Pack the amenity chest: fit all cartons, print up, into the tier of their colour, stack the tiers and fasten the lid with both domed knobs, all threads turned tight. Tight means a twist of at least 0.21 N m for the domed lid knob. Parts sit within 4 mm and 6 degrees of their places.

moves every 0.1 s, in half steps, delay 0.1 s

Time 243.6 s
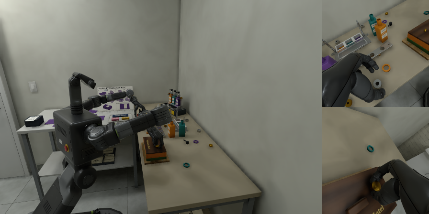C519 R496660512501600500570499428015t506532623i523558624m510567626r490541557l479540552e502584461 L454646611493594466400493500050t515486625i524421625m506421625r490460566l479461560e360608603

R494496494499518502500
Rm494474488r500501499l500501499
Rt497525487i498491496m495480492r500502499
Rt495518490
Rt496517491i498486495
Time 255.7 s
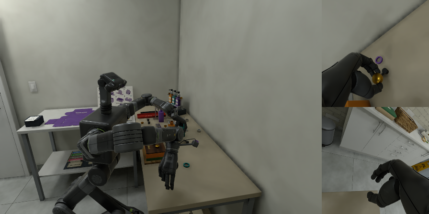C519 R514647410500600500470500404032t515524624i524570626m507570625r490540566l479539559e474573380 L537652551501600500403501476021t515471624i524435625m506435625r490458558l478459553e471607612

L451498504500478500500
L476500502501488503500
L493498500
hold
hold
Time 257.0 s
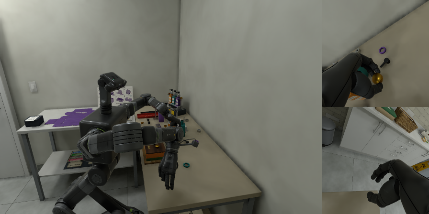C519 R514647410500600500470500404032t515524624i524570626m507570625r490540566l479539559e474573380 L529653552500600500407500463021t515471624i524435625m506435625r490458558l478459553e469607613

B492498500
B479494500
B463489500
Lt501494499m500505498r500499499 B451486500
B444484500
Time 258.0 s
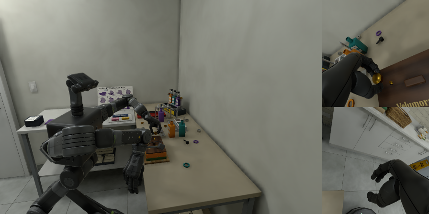C519 R474647404501600500470500404032t515524624i524570626m507570625r490540566l479539559e437573374 L489652546500600500407500463021t516472624i524435625m506436625r490458558l478459552e432607607

hold
hold
hold
hold
hold
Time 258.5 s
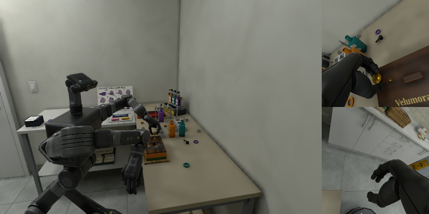C519 R474648404500600500470500404032t515524624i524570626m507570625r490540566l479539559e434573373 L489653546499600500407499463021t516472624i524435625m506436625r490458558l478459552e429607607

hold
hold
hold
L499498497500484500500
L496498495500468500500
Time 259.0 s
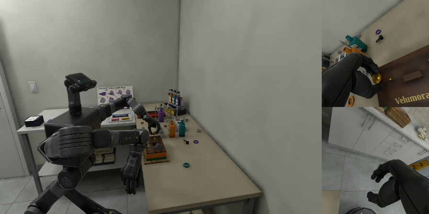C519 R473647404500600500470500404032t515524624i524570626m507570625r490540566l479539559e434573373 L488653545500600500407500463021t516472624i524435625m506436625r490458558l478459552e428607607

L492496493500460500500t499493499
L492498493500458500500
L492498493500458500500
L494498494502458501500
L493498496502460501500e539488469
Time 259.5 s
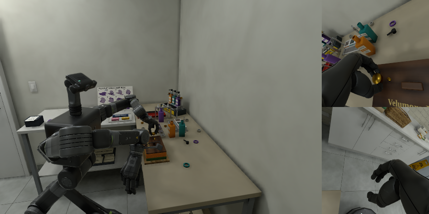C519 R473647404500600500470500404032t515524624i524570626m507570625r490540566l479539559e434573373 L487653544500600499423500436021t515472625i524435625m506436625r490458558l478459552e438607602

L493498496500460500500e534476469
L491496495500460500500e531464471
L491498495500462500500e528464472
L496494495501474498500
hold
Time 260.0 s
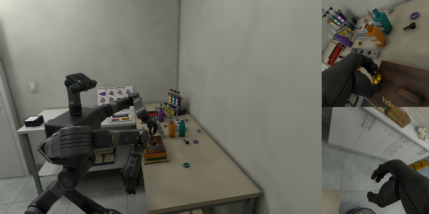C519 R473647404500600500470500404032t515524624i524570626m507570625r490540566l479539559e434573373 L486653543500600500452500412021t515472625i524435625m506436625r490458558l478459552e446601595

hold
hold
hold
L505500491
L513504486e515488483
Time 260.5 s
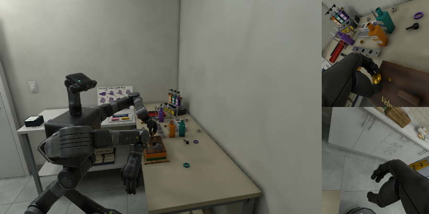C519 R473647404500600500470500404032t515524624i524570626m507570625r490540566l479539559e434573373 L486653543500600500454500411021t515472625i524435625m506436625r490458558l478459552e447600594

L517508482e516488484
L515508486e515486483
L508508491e512490488
L502504497e502490492
L498506499e501490494
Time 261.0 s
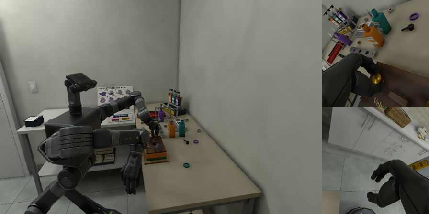C519 R473647404500600500470500404032t515524624i524570626m507570625r490540566l479539559e434573373 L489655540500600500454500411021t515472625i524435625m506436625r490458558l478459552e450597590

L498504499e500486496
L498504499e500486496
L498504499500500500500e500488496
L497506501t501493498e499490497
L497504501e499490497
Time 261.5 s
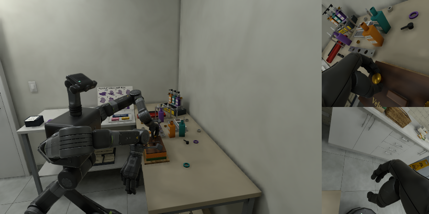C519 R473647404500600500470500404032t515524624i524570626m507570625r490540566l479539559e433573373 L490657540500600500454500411021t515472625i524435625m506436625r490458558l478459552e450594589

hold
hold
L497502501
hold
hold
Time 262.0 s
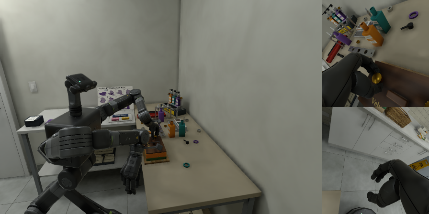C519 R473647404500600500470500404032t515524624i524570626m507570625r490540566l479539559e433573373 L490657540500600500454500411021t516471624i524435625m506436625r490458558l478459552e450593589

L497500501
L497498501
hold
L499500502
hold
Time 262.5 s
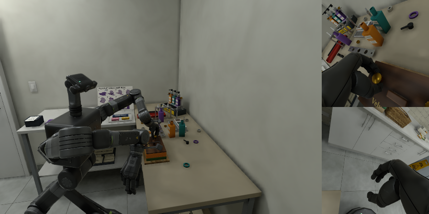C519 R473647404500600500470500404032t515524624i524570626m507570625r490540566l479539559e433573373 L490657540500600500454500411021t516471624i524435625m506436625r490458558l478459552e450593589

L498500503
L495500501
L493500500
hold
L495502497
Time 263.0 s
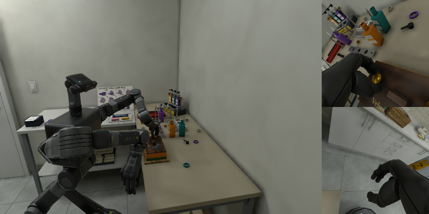C519 R473647404500600500470500404032t515524624i524570626m507570625r490540566l479539559e433573373 L489657540500600500454500411021t516472624i524435625m506436625r490458558l478459552e450593589

hold
L500498496
hold
L502498497
L503498499
